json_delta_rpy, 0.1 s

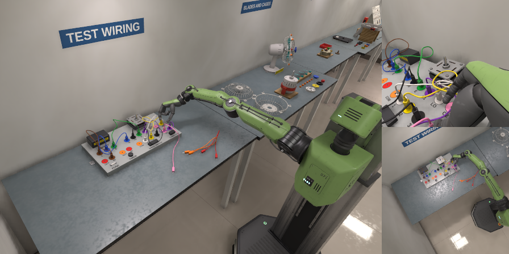R 329 -793 94, 55 36 -75, 58 -82 3, 18, tips 15 23 124, 15 68 125, 6 43 74, -10 40 66. Base. Camera 955 219 957, -50 -62 -61, -81 58 9

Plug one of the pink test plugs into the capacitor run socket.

{"arm": {"position": {"x": 3.4, "y": -0.9, "z": 5.8}, "rotation": {"roll": -0.2, "pitch": -0.7, "yaw": 0.2}, "grip": 0.16}}
